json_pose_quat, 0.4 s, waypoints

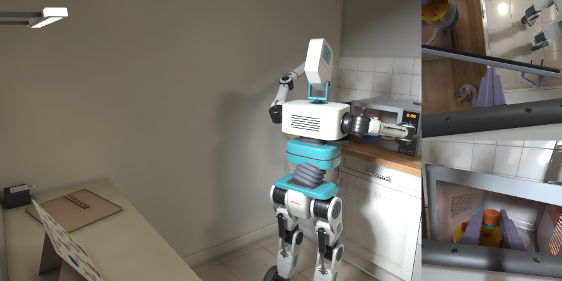R 698 -91 267, 100 8 0, 8 -100 0, 32. L 562 225 386, -3 -28 -96, -97 23 -4, 0. Base. Camera -1704 -867 778, 70 66 -27, 68 -73 -3
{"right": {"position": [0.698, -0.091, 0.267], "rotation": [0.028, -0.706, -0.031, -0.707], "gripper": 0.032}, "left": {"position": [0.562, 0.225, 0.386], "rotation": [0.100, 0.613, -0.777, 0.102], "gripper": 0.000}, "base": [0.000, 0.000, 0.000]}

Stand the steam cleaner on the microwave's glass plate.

{"right": {"position": [0.759, -0.110, 0.270], "rotation": [-0.011, -0.708, 0.015, -0.706], "gripper": 0.000}, "left": {"position": [0.573, 0.261, 0.349], "rotation": [0.106, 0.709, -0.689, 0.109]}}
